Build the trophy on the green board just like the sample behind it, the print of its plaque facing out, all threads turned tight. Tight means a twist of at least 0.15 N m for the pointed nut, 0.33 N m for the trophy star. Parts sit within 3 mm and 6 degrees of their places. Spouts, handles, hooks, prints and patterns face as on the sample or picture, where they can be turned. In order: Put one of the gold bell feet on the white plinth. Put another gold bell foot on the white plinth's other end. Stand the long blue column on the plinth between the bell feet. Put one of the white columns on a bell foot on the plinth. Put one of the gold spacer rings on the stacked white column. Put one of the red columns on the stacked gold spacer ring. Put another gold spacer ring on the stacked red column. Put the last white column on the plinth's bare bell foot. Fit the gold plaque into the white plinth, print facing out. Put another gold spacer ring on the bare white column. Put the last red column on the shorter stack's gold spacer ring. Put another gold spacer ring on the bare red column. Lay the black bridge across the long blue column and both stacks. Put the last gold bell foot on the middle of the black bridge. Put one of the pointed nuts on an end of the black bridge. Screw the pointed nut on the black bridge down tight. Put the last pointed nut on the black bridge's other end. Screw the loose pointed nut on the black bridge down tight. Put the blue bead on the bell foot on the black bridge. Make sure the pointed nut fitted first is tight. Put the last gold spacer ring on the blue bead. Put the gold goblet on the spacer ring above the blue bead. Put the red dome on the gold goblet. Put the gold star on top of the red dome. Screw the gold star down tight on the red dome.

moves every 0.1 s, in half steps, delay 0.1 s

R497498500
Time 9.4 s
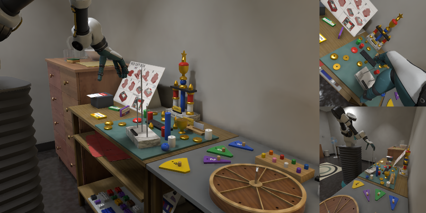C516 R451555553500600500565500576096t515488623i521606624m504606625r487607622l472604602e439460468

Rm500498500
Ri498500500m500481499r500489501l500498501
Ri496500500m500456485r500458494l502476507
Ri495500500m502445462r502436467l506446496
Rm502458456r503449447l507439468
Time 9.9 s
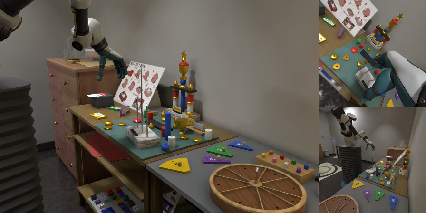C516 R451555553500600500565500576080t515488623i517606624m504562610r488563614l474578609e439460467

Ri498500500m502482468r502476456l505460455
Rl501489465
Rm500499494l500501483
Rt500501500i500499500m500500496r500501495
R510488498501498501500t500511501i500489501l501500496
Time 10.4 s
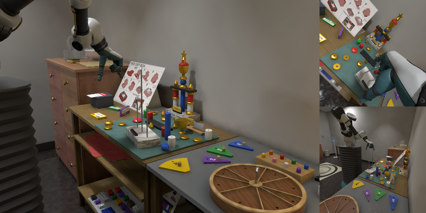C516 R451555553500600500565500576071t515488623i516605624m506544576r490540569l478539561e439460467

R528474493506496505500t500514501i500488501
R542462490509494511500t500514499i499485495
R545460490509494511500t500511493i500486488
R531470493507496507500t500512486i500492491
R513484498503498503500i500496492
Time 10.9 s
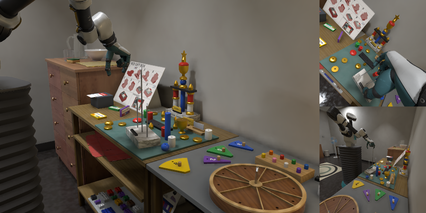C516 R460549551493600506562500578039t515509618i515582615m506544575r490540566l479539559e438465456

R501494501i500498494
Rt500502499i500496497m500500499
Rt500506499i501493497m500500497r500500498l500500498
Rt500500498i500500499m500499500r501500500l500500501
Rt500499498r500500501l500500501
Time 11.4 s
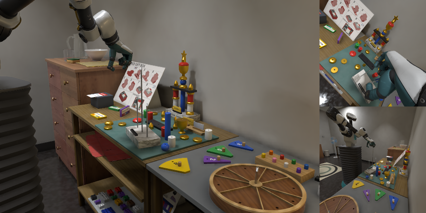C516 R460548551492600506562500579028t515517610i516576610m506544573r490540565l479539558e438465456

R496496502r500500501
hold
hold
R496496502
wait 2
B501500501
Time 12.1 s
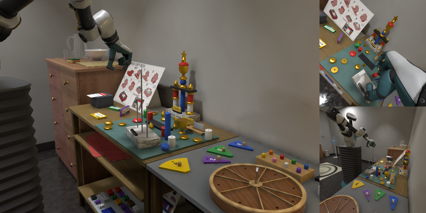C516 R460548551492600506562500578032t515514609i516580609m506543574r490540566l479539560e438465456

B506500505
B515500512
B525499520
B533499528
B540500533
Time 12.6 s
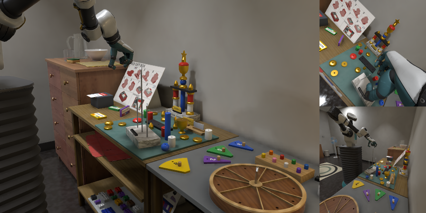C516 R463547561492600506558500581032t515514609i516580609m506543574r490540566l479539560e447464469

B544500536
B546500537
B544500537
B540500534
B534500529
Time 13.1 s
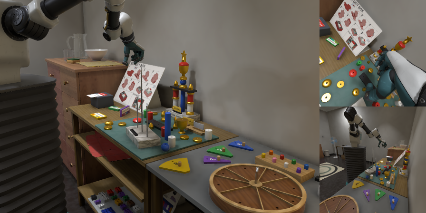C516 R470548597491600504547501588032t515514609i516580609m506543574r490540566l479539560e466465503

B527500522
B517500514
B507499506
hold
hold
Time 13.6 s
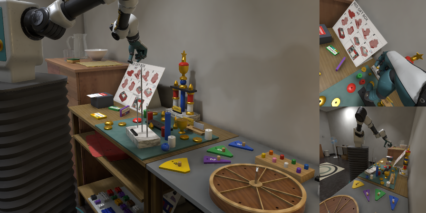C516 R471548613491600504542500591032t515514609i516580609m506543574r490540566l479539560e472466514

hold
hold
hold
hold
hold
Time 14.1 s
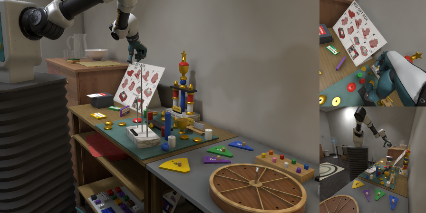C516 R471548612491600504542500591032t515514609i516580609m506543574r490540566l479539560e472465515

hold
hold
hold
Re500510494
R497496500e498514490
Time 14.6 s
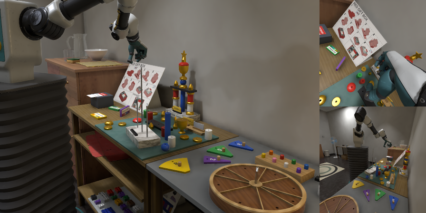C516 R471548612491600504542500591032t515514609i516580609m506543574r490540566l479539560e471465514

R497496500e497520489
Re495522487
Re494524486
R496494502e492526488
Re491528486
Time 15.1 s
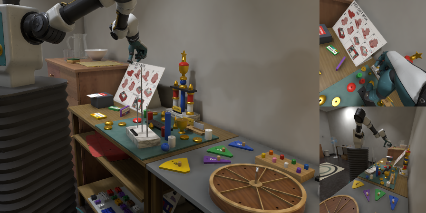C516 R472548612491600504542500591032t515514609i516580609m506543574r490540566l479539560e470469512

Re488528486
Re488528486
Re487526488
Re485526489
Re483524489
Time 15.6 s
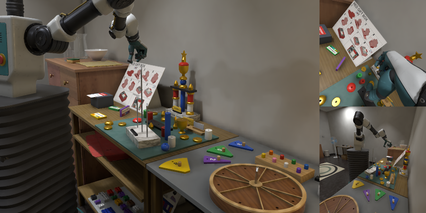C516 R471548612491600504542500591032t515514609i516580609m506543574r490540566l479539560e467475510

Re480522492
Re476520494
Re472518495
R497496500e469516498
Re469512498
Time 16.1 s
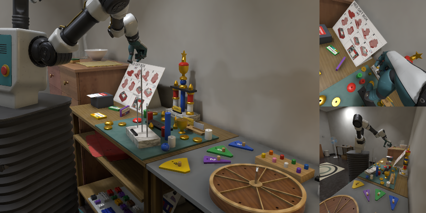C516 R471548612491600504542500591032t515514609i516580609m506543574r490540566l479539560e460478509

Re470510500
R497496500e473508502
Re477508504
R497498500e483508503
Re487508502
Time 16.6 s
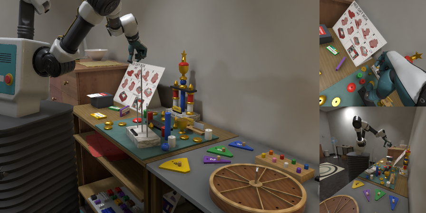C516 R471548612491600504542500591032t515514609i516580609m506543574r490540566l479539560e452479510

R497498500
hold
hold
hold
hold
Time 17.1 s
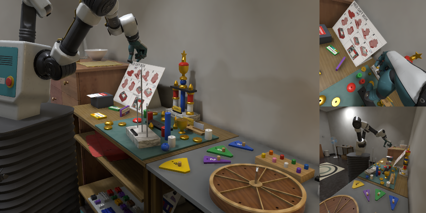C516 R472548612491600504542500591032t515514609i516580609m506543574r490540566l479539560e451479510

B496499505
B484497519
B468493537
B455490552
B447487561
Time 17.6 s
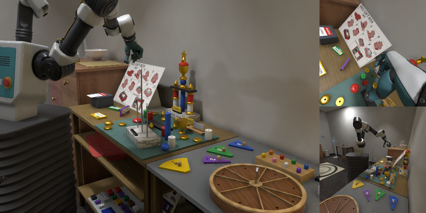C516 R464548613491600503535501594032t515514609i516580609m506543574r490540566l479539560e451480509

B444486564
B447487562
B455489554
B467492539
B482496521
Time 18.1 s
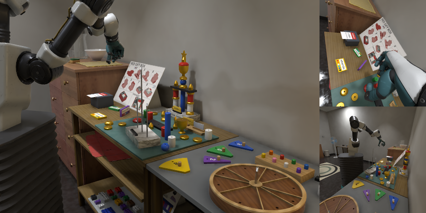C516 R441548605491600501513500599032t515514609i516580609m506543574r490540566l479539560e451479503

hold
hold
hold
hold
hold
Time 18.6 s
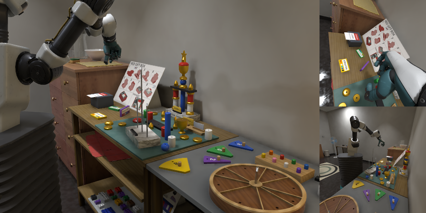C516 R440548607490600501512501599032t515514609i516580609m506543574r490540566l479539560e451479503

hold
hold
hold
hold
hold
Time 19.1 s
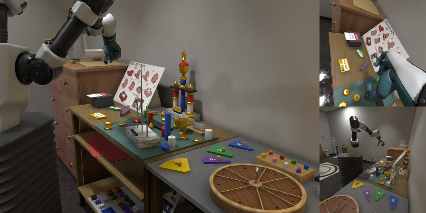C516 R440548606490600501512500599032t515514609i516580609m506543574r490540566l479539560e451479503

hold
B503499496
B511498487
B522496475
B532493464
B539491456
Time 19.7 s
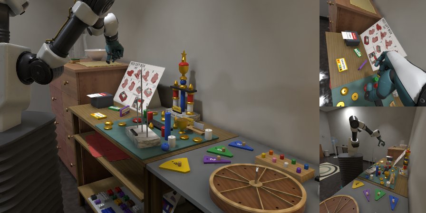C516 R446547606491600502517500598032t515514609i516580609m506543574r490540566l479539560e454479504

B543490452
B544490450
B539491454
B533493460
B524495471
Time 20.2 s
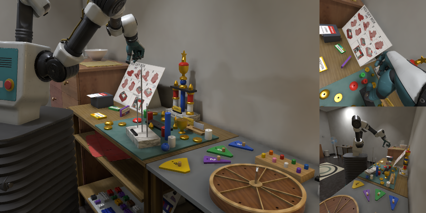C516 R473548610491600503534501594032t515514609i516580609m506543574r490540566l479539560e461479506

B515497483
hold
hold
hold
hold
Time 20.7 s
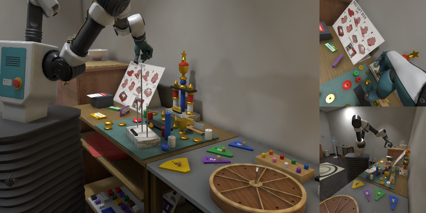C516 R478548608491600504538500593032t515514609i516580609m506543574r490540566l479539560e462479506

hold
hold
hold
hold
hold
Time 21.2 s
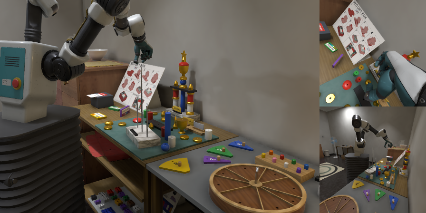C516 R479548609491600503538500593032t515514609i516580609m506543574r490540566l479539560e462479506

hold
hold
R511470477501508501500
R524444454502516504500
R534422431502522504500
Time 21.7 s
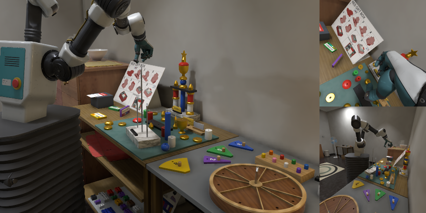C516 R481544605490599505542500591032t515514609i516580609m506543574r490540566l479539560e465484500

R538418421502524504500
R541416418502524504500
R541420418503526506500
R541422415503526506500
R541422412503526506500
